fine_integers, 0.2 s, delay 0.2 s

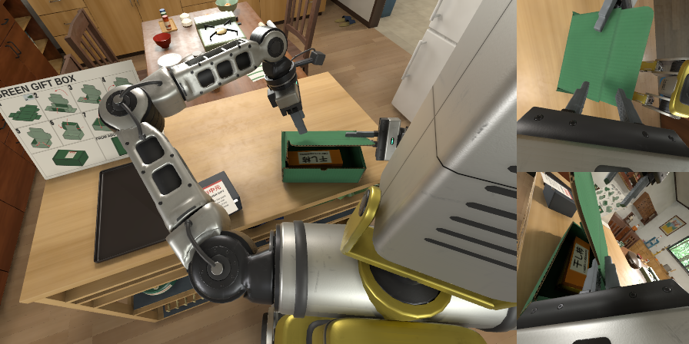R 453 -53 139, 21 96 -20, 57 4 82, 9. L 426 94 227, -6 -39 -92, -100 -5 9, 49. Base. Camera -43 149 662, 58 8 -81, 7 -100 -5
45346,-5323,13944,-8882,-20921,-18238,904,42570,9431,22750,20379,-19052,3218,4889,0,0,0

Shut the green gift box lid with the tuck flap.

45355,-5345,13892,-8872,-20871,-18256,0,43339,339,20744,21988,-20516,-1071,8189,1,-1,-3
